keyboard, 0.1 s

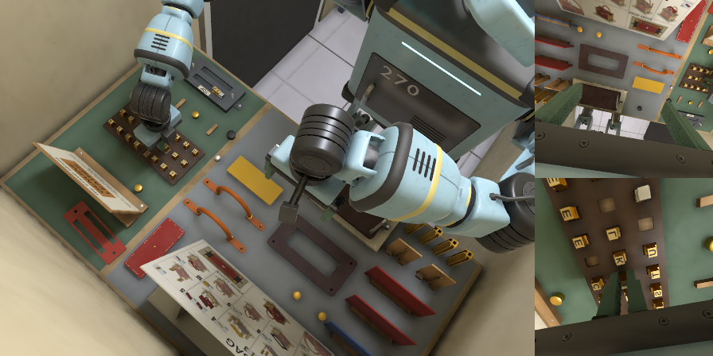R -178 1075 505, 0 100 -2, 64 1 77, 10. L 115 717 252, 0 100 0, -78 0 62, 110. Base. Camera 1115, 8 93 36, 100 -9 0

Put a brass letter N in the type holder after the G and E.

R> d4 r9 w7 x10
